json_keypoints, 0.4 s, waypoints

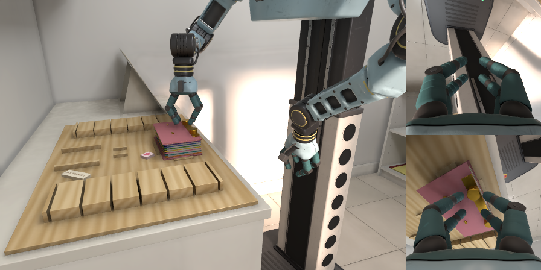R 332 -148 884, 5 5 -100, -82 58 -1, 31, tips 18 -24 131, 19 24 131, -19 22 131, -19 -22 131. L 74 86 760, -31 -35 -88, 22 -93 29, 19, tips 19 18 131, 19 -18 131, -19 -18 131, -19 18 131. Base. Camera 666 633 1140, -43 -84 -34, -89 46 -2
{"right": {"points": [326.2, -153.9, 1003.3, 353.1, -162.5, 883.9, 311.2, -132.8, 883.4], "thumb": [18.4, -23.5, 130.7], "index": [18.6, 24.0, 130.8], "middle": [-18.6, 21.7, 130.5], "ring": [-18.6, -22.0, 130.9]}, "left": {"points": [111.0, 128.2, 866.1, 78.2, 67.7, 765.8, 69.4, 104.5, 754.3], "thumb": [18.6, 17.6, 130.7], "index": [18.6, -18.1, 130.8], "middle": [-18.6, -18.1, 130.9], "ring": [-18.6, 18.1, 131.1]}, "base": [0.0, 0.0, 0.000]}

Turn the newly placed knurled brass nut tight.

{"right": {"points": [316.7, -153.5, 1003.4, 336.8, -135.4, 883.8, 290.8, -157.5, 883.6], "thumb": [18.4, -23.3, 130.7], "index": [18.6, 24.4, 130.6], "middle": [-18.6, 23.5, 130.9], "ring": [-18.6, -22.8, 131.1]}, "left": {"points": [110.9, 128.3, 866.0, 78.1, 67.7, 765.8, 69.3, 104.8, 754.2], "thumb": [18.6, 17.8, 130.5], "index": [18.6, -18.4, 130.4], "middle": [-18.6, -18.4, 130.4], "ring": [-18.6, 18.1, 130.4]}}
